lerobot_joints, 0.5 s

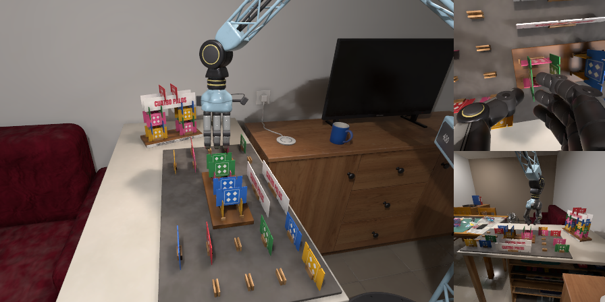R joints 16 48 15 89 -7 47 -115, 789 -52 163, -4 10 -99, -41 90 11, 16, tips 0 -21 176, 30 18 179, 0 19 178, -30 18 178. Torso joints 630. Base. Camera 471 686 552, 31 -82 -47, -93 -36 2
{"j1.pos": 16.0, "j2.pos": 47.9, "j3.pos": 14.7, "j4.pos": 89.0, "j5.pos": -7.3, "j6.pos": 47.4, "j7.pos": -115.1, "grip.pos": 10, "thumb_x.pos": 0.0, "thumb_y.pos": -20.6, "thumb_z.pos": 175.7, "index_x.pos": 30.3, "index_y.pos": 18.3, "index_z.pos": 178.5, "middle_x.pos": 0.0, "middle_y.pos": 18.5, "middle_z.pos": 178.1, "ring_x.pos": -30.3, "ring_y.pos": 18.4, "ring_z.pos": 178.3, "t1.pos": 630.3, "forward.pos": 0.0, "left.pos": 0.0, "turn_left.pos": 0.0}

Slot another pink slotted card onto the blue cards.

{"j1.pos": 10.5, "j2.pos": 54.1, "j3.pos": 4.1, "j4.pos": 78.9, "j5.pos": 4.7, "j6.pos": 45.8, "j7.pos": -83.2, "grip.pos": 10, "thumb_x.pos": 0.0, "thumb_y.pos": -20.8, "thumb_z.pos": 175.5, "index_x.pos": 30.3, "index_y.pos": 18.4, "index_z.pos": 178.5, "middle_x.pos": 0.0, "middle_y.pos": 18.0, "middle_z.pos": 177.8, "ring_x.pos": -30.3, "ring_y.pos": 18.5, "ring_z.pos": 178.2, "t1.pos": 630.6, "forward.pos": 0.0, "left.pos": 0.0, "turn_left.pos": 0.0}
